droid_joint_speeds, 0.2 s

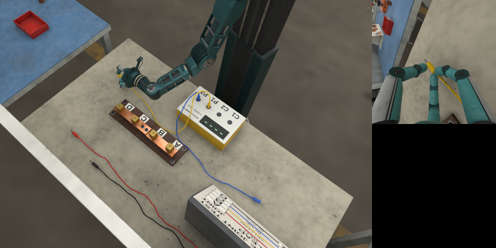R joints 12 12 60 -95 -69 -71, 453 -284 51, 13 -73 -67, -12 66 -74, 14, tips 0 -25 152, 9 5 150, -9 5 150. Torso joints 811. Base. Camera 783 554 1228, -31 -34 -89, -78 62 4

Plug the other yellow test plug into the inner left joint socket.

[0.00, -0.02, 0.05, 0.01, 0.00, -0.04, 1.00, 0.000, 0.000, 0.000, 0.000, 0.000, 0.000, 0.000, 0.000, 0.000, 0.000, 0.000, 0.000, 0.00]
